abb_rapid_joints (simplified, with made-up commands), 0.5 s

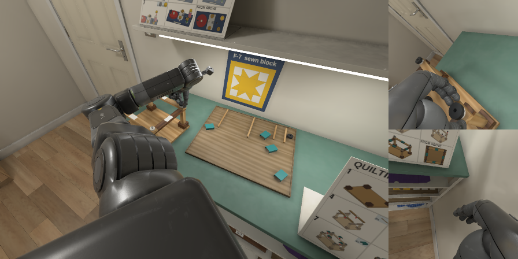R joints 119 101 -112 137 -105 83 -133, 277 -376 204, -25 4 -97, 95 -16 -26, 96, tips 15 -12 123, 21 106 124, 4 106 125, -13 107 122, -28 104 102. L joints -33 68 43 110 36 -106 90, 261 638 170, 0 1 -100, 11 -99 -1, 31, tips 16 -24 125, 24 -70 125, 7 -70 126, -10 -41 66, -21 -39 59. Torso joints 364. Base. Head 62 46. Camera 28 72 617, 32 61 -72, 88 -47 0
T_ROB_R: MoveAbsJ [118.7,101.3,-111.9,137.3,-105.2,82.8,-133.3], v10, fine, tool0;
T_ROB_R: g_MoveTo 96.0;
T_ROB_R: Set_thumb [15.0,-12.1,123.1];
T_ROB_R: Set_index [21.1,105.7,124.2];
T_ROB_R: Set_middle [4.0,106.3,125.3];
T_ROB_R: Set_ring [-12.5,106.7,121.6];
T_ROB_R: Set_little [-28.1,104.4,102.2];
T_ROB_L: MoveAbsJ [-33.5,67.7,43.0,109.7,36.1,-106.1,90.4], v10, fine, tool0;
T_ROB_L: g_MoveTo 31.0;
T_ROB_L: Set_thumb [15.6,-23.8,124.7];
T_ROB_L: Set_index [23.9,-69.7,125.5];
T_ROB_L: Set_middle [6.8,-69.9,125.5];
T_ROB_L: Set_ring [-9.8,-40.5,65.8];
T_ROB_L: Set_little [-21.4,-39.1,59.2];
Set_torso [363.7];
Set_base [0.0,0.0,0.0];
Set_head [62.0,45.8];

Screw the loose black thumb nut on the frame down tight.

T_ROB_L: MoveAbsJ [-35.9,64.5,47.3,111.5,35.7,-101.1,80.1], v40, fine, tool0;
T_ROB_L: g_MoveTo 8.1;
T_ROB_L: Set_thumb [14.6,-29.2,124.7];
T_ROB_L: Set_index [23.9,-62.4,125.5];
T_ROB_L: Set_middle [6.8,-62.3,125.6];
T_ROB_L: Set_ring [-9.8,-40.5,65.9];
T_ROB_L: Set_little [-21.1,-39.1,58.8];
Set_base [0.0,0.1,0.0];
